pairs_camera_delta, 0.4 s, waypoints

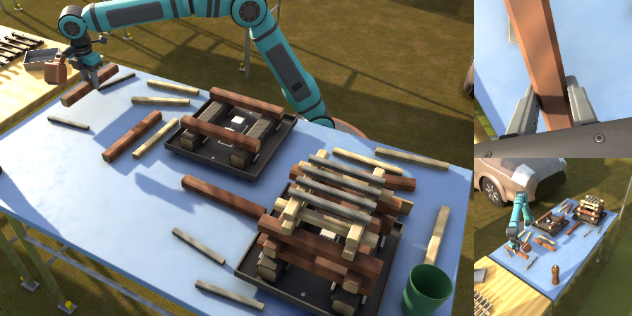R -510 -262 1429, 1 73 68, 88 32 -34, 32. Base. Camera 849, -1 -73 -68

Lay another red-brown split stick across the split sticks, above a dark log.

position x=+151 y=+16 z=-75 rotation rx=-0.2 ry=+0.1 rz=-0.2 grip=-10
